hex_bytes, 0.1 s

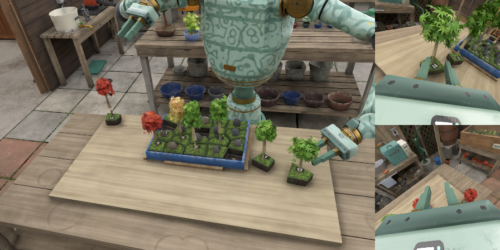R -247 371 994, -63 47 -62, -70 2 72, 34. L 331 696 681, -90 33 -27, -31 -6 95, 34. Base. Camera 794, -5 62 79, 100 9 0

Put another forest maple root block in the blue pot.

87C80B81D784806837B1E8117D9805800800800B0D800800800
